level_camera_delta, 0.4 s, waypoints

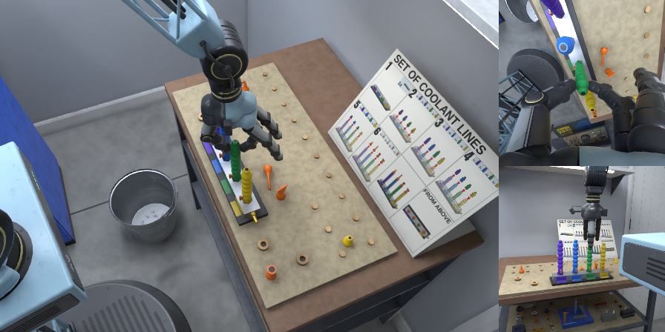R -33 762 569, 6 100 1, 100 -6 0, 17, tips 0 -21 175, 30 98 175, 0 19 177, -30 98 174. Base. Camera 957, 0 83 56, 100 0 0

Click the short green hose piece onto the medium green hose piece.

R500516500500501500485t500527487i500496501m500458476r500497501 B500500500
